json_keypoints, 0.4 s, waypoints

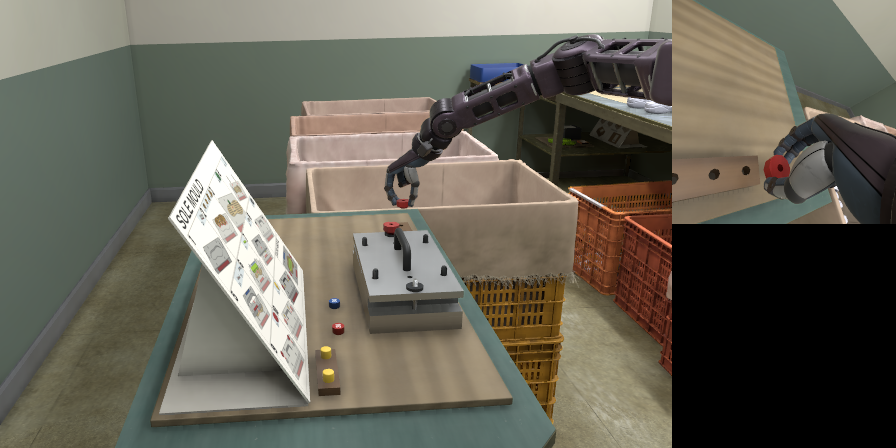R 528 -503 82, -5 1 -100, 92 -38 -5, 23, tips 13 20 105, 20 56 105, 5 55 106, -8 35 48, -18 35 43. Base. Camera 367 758 483, 22 -91 -34, -97 -23 -2
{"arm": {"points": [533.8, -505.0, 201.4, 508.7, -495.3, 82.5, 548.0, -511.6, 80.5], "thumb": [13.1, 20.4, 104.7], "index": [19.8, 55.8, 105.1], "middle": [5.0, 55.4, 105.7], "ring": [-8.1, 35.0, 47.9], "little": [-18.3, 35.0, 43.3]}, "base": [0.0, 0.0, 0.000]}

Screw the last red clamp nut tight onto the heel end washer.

{"arm": {"points": [530.1, -376.7, 243.8, 503.6, -379.0, 126.0, 530.9, -377.2, 123.1], "thumb": [13.1, 31.0, 102.6], "index": [19.5, 51.7, 103.7], "middle": [4.9, 48.2, 102.5], "ring": [-8.2, 35.0, 47.9], "little": [-18.1, 35.1, 43.1]}}
